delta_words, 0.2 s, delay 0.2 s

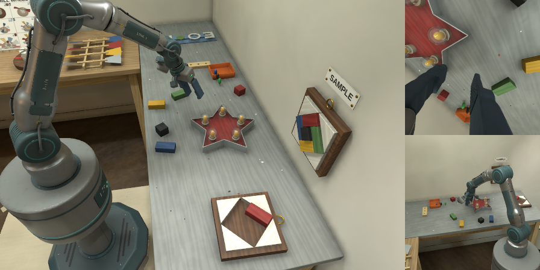R -57 696 943, 28 94 18, -82 13 56, 52. Base. Camera 822, 0 72 70, 100 0 0

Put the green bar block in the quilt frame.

R left 48 down 40 away 115 tipaway 5 cw 17 tipleft 4 B500500500
